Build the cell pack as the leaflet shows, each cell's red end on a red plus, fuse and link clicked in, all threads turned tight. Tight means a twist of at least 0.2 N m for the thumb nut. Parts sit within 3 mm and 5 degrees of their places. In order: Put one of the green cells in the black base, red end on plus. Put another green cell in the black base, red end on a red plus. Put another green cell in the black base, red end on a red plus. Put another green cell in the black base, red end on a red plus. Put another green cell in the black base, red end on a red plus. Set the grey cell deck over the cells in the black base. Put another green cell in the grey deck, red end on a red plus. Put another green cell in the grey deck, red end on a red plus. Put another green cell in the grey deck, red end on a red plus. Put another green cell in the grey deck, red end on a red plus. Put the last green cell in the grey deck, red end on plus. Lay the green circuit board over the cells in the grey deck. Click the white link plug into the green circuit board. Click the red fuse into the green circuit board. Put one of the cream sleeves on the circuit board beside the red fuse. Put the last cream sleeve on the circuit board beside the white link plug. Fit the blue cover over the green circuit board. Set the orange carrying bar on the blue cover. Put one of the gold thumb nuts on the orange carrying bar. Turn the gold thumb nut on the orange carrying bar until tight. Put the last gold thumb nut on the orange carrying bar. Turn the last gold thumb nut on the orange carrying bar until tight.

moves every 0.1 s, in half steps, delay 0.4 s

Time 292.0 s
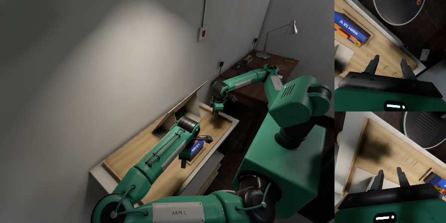C542 R580701456500600499499499400037e666644495 L524683362500600500480500402060e471630287

hold
hold
hold
hold
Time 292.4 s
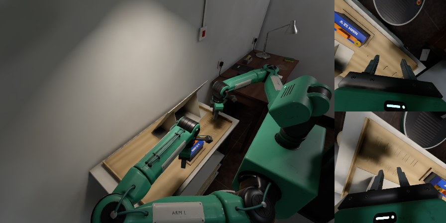C542 R580701456500600499499499400037e666644495 L524683362500600500480500402060e471630287

done
